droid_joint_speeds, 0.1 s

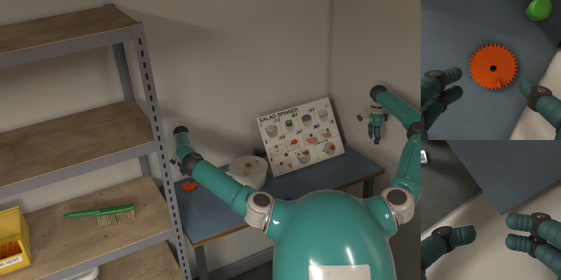R joints 141 63 -98 56 112 -98 25, 642 -292 171, 0 0 -100, 100 -6 0, 28, tips 0 -23 130, 12 23 131, -12 22 130. L joints 132 86 -115 49 -64 86 30, 566 582 67, -1 0 -100, 72 70 0, 63, tips 0 41 145, 12 -39 147, -12 -39 147. Torso joints 320. Base. Camera -1072 187 1170, 87 14 -48, 10 -99 -11

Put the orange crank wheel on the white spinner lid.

[0.00, -0.01, 0.00, -0.01, 0.00, 0.00, 0.00, 0.77, 0.000, 0.000, 0.000, 0.000, 0.000, 0.000, 0.000, 0.000, 0.000, -0.22, -0.02, 0.03, 0.00, 0.07, -0.18, -0.03, 0.50, 0.000, 0.000, 0.000, 0.000, 0.000, 0.000, 0.000, 0.000, 0.000, 0.000, 0.000, 0.000, 0.00]
